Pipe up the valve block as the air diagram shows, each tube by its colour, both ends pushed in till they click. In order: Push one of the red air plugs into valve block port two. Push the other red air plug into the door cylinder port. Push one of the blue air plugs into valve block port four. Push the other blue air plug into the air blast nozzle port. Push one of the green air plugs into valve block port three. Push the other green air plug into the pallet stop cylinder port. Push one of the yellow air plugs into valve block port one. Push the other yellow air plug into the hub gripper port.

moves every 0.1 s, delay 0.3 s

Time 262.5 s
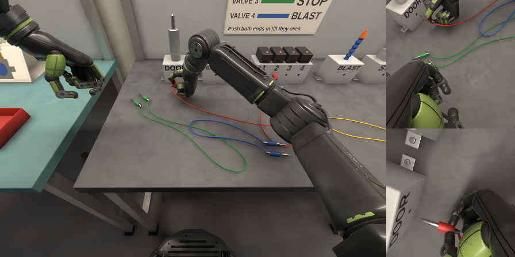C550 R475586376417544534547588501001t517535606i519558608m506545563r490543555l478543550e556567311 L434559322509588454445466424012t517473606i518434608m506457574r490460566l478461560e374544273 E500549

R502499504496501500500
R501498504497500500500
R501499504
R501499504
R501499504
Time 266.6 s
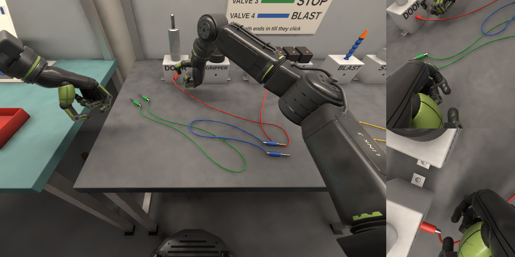C550 R483581380418551527552585497013t517527606i517567608m506543573r490541562l478540557e556553313 L434574321519592466443482420012t517473606i518434608m506457574r490460566l478461560e368551260 E500549

R540488470502487491500e537488488
R540487472503487491500r500499501
R539487472503488491500
R539487471504488491500
R540488472504487491500
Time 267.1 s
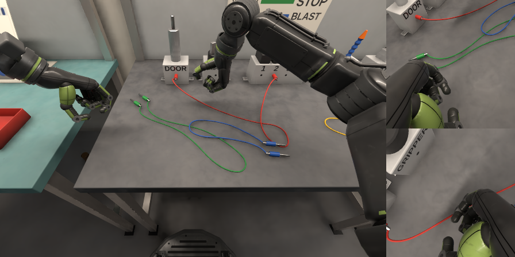C550 R502574362424564512565575514013t517527606i517567608m506543574r490541565l479539559e578548308 L434574321519592466443482420012t517473606i518434608m506457574r490460566l478461560e368551260 E500549

R540488473504487491500
R540487472505488492500
R539488472505488492500
R539488472505488492500
R539488472506488493500e530494469
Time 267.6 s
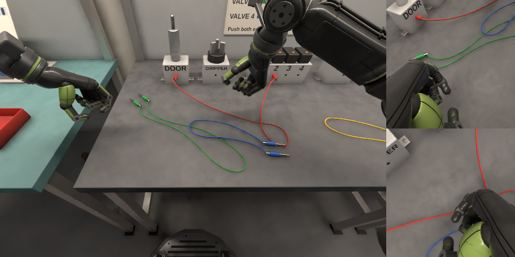C550 R523569347434575502571562535013t517527606i517567608m506543574r490540566l479539559e596544299 L434574321519592466443482420012t517473606i518434608m506457574r490460566l478461560e368551261 E500549

R540488472506488493500
R539488472506488493500
R535489475507489493500
R530491479507489494500
R521493485505491495500
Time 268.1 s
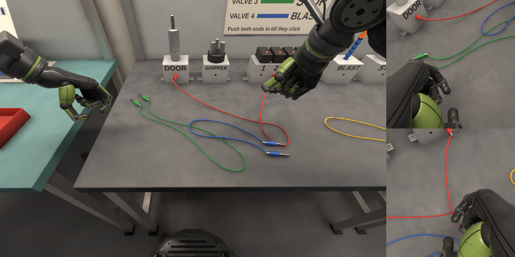C550 R545563332445583498568547556013t517527606i517567608m506543574r490540566l479539559e613542283 L434574321519592466443482420012t517473606i518434608m506457574r490460566l478461560e368551261 E500549

R513495490504493496500
hold
R501499498
hold
hold
